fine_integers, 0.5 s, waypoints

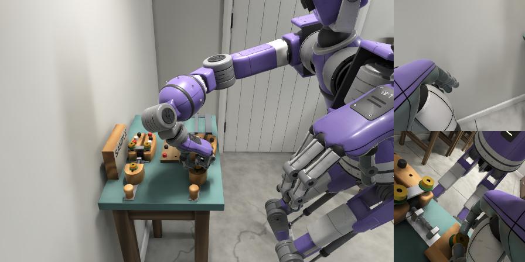R 440 69 47, 0 -1 -100, -98 -19 0, 6, tips 18 32 106, 18 60 108, 6 44 63, -10 43 56. L 269 441 332, 0 0 -100, -98 -18 0, 96, tips 15 12 123, 21 -106 124, 4 -106 125, -13 -107 122. Base. Camera 438 709 573, 1 -85 -52, -100 -1 0
43979,6917,4664,24220,-19909,57,555,1786,3189,10633,1846,6045,10758,615,4441,6294,-1045,4318,5598,26934,44130,33185,24070,-20140,-51,9600,1505,1202,12308,2108,-10567,12423,399,-10620,12530,-1252,-10691,12154,0,0,0

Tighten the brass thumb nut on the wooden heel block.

44112,6984,4780,17360,-26191,-114,0,1867,4044,10194,2007,5071,10243,617,4450,6297,-1041,4239,5664,26927,44081,33200,24074,-20140,-62,9600,1505,1202,12308,2108,-10567,12423,399,-10620,12530,-1252,-10691,12154,-1,10,-1
